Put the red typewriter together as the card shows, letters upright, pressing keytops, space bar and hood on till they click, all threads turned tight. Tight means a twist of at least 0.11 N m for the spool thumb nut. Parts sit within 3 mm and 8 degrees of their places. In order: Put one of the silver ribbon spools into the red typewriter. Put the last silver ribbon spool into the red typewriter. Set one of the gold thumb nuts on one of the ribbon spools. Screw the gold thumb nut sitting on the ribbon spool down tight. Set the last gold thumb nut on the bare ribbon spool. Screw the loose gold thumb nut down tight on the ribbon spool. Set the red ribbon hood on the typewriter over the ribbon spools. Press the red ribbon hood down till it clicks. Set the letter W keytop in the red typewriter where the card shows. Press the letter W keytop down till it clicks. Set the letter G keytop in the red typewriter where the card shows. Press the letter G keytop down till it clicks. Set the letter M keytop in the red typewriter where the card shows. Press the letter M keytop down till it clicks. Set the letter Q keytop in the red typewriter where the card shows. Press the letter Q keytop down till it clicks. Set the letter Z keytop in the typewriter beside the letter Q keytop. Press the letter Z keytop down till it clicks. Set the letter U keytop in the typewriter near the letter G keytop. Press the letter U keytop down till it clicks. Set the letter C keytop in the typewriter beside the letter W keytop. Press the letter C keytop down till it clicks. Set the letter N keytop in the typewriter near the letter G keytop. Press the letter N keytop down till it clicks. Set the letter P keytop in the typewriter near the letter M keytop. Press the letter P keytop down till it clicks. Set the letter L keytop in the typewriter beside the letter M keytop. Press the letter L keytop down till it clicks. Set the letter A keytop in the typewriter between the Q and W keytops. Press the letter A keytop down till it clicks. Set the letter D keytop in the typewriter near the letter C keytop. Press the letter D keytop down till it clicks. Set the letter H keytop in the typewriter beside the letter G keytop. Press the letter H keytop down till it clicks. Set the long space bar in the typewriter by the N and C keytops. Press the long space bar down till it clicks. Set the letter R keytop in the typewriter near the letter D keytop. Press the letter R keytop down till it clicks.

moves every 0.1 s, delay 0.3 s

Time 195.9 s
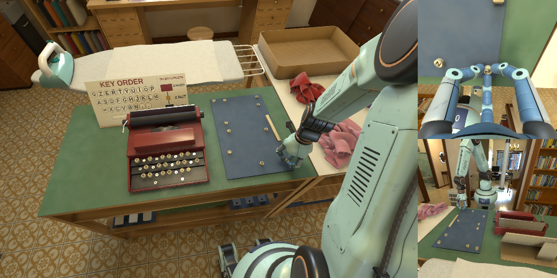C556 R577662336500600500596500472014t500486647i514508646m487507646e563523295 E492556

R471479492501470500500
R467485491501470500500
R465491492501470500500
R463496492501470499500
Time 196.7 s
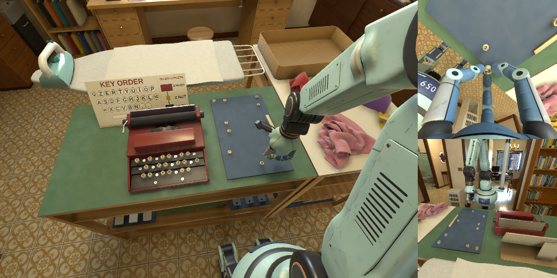C556 R554646330500600504584498554014t500486647i514508646m487507646e551512278 E492556

R462500493501470499500
R462501494501470500500
R462501495501470499500m502500499
R463500496501471499500
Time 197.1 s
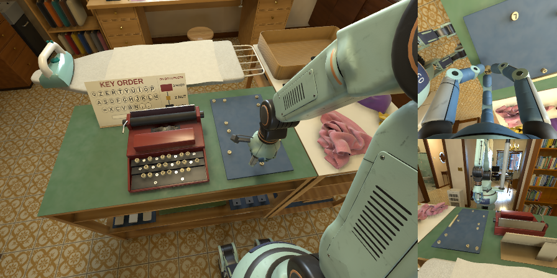C556 R538646326500600506551495586014t500486647i514508646m487507646e546511275 E492556

R462500496501470499500
R462500496501470499500
R462500497502470499500m501499500
R462500499502470498500
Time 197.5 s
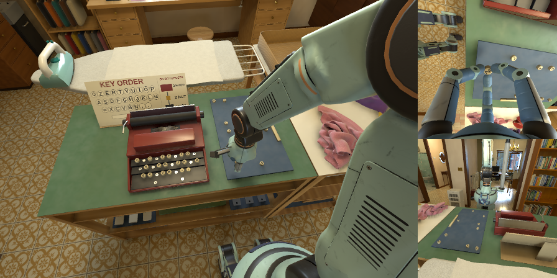C556 R521646324500600507507493599014t500486647i514508646m488507646e540512275 E492556

R462501500501471498500
R462501500501471498500
R462500500501470498500
R462500501502470498500
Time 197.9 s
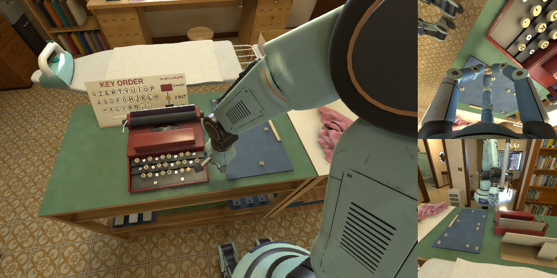C556 R504646323499600510462491592014t500486647i514508646m487507647e534514277 E492556

R462500502502470497500
R462500503502471497500
R462501504501471497500
R463501504501470497500
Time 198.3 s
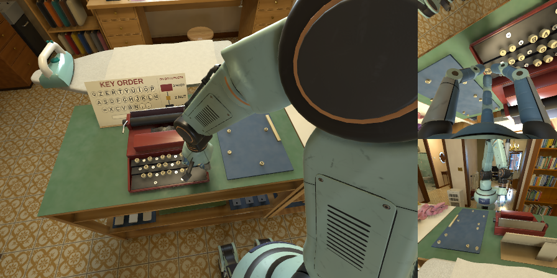C556 R487647323499599511424492565014t500486647i514508646m487507647e526517278 E492556

R462500505502470497500
R462500505502470497500
R463500505502471497500
R463500506502471496500
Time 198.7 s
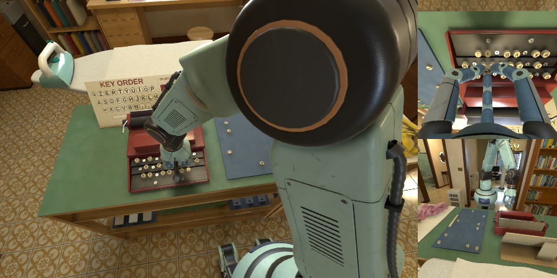C556 R470647324499599513403495525014t500486647i514508646m487507647e517522280 E492556

R462501506502470496500m501498499
R463501506502471496500
R465501506502472496500
R470501505501476497500m501500499
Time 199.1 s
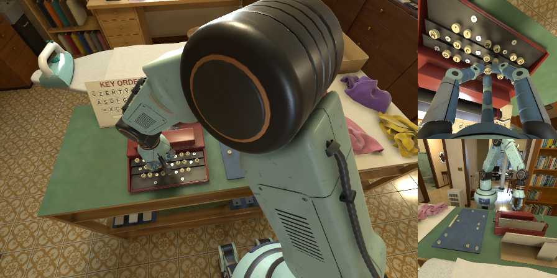C556 R453647326499599515402502480014t500486647i514508646m487507647e507528282 E492556

R477503504501482498500
R487504503501489499500
R495505501501495500500
hold
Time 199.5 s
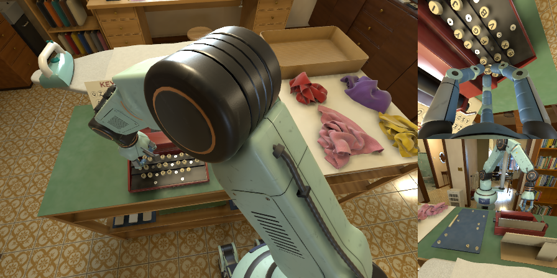C556 R439647329498599516417508444014t500486647i514508646m487507646e500534283 E492556

R500501500
R500500500500500500500
hold
R500501500
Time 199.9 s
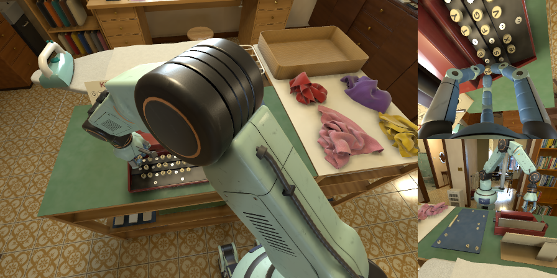C556 R437649329497598517422509438014t500486647i514508646m487507646e499535283 E492556

R501505501
R503510502500501500500
R503510502500502500500
R502508501
R502506501
R501505501
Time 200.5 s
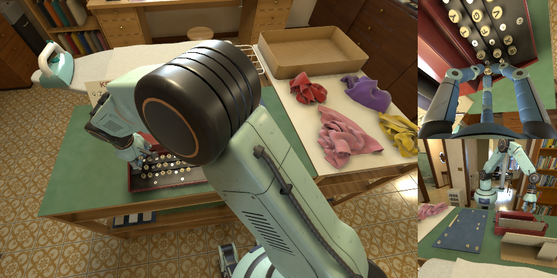C556 R437652330498599517421509439014t500486647i514508646m487507646e498537285 E492556

hold
Rm501499500
Rt500501499
hold
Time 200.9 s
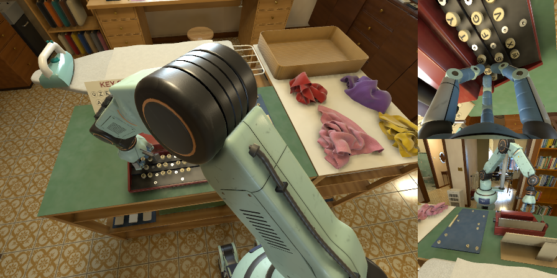C556 R438654330498598517421509439013t500486646i514508646m488507646e497538285 E492556

hold
R501500500
hold
hold
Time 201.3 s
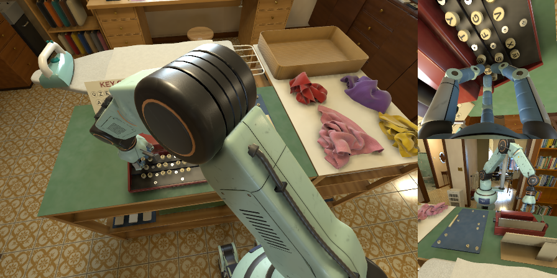C556 R438654330498598517421509439013t500486646i514508646m488507646e497538285 E492556

R500499500500501500500i499500500
Rm500499500
Rt500499500i501500500m499501500
R500499500t500498500i502501500m498501500
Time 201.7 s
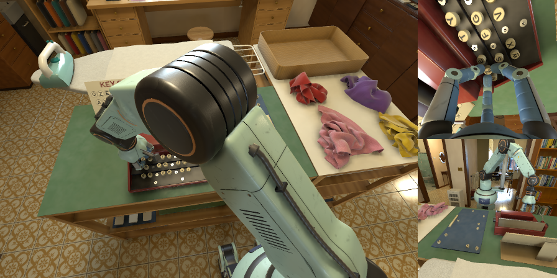C556 R438654330498598517421509439013t500486646i514508646m488508646e497537285 E492556

R500497499
R500495499500499500500
R500496500t500498500i499500500m498501500
R500497500500499500500i499500500
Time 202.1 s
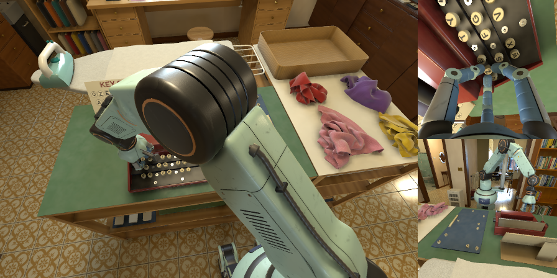C556 R438653330498598517421509440016t500485646i515509647m487508646e498537285 E492556

R500498500500499500500t500498501
R500499499500499500500
hold
hold
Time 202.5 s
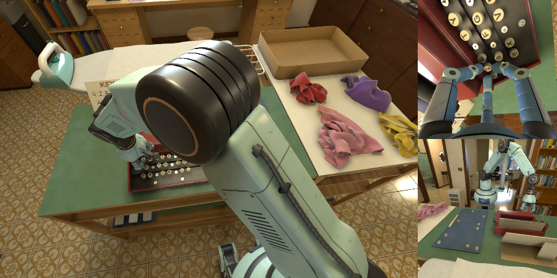C556 R438652330497598517422509439019t500483646i515509647m485509646e498536284 E492556

hold
R500500501502500500500t500506500i496497500m504497500
R500500501504500500500
R500501501505500501500t500506500i496497500m504497500
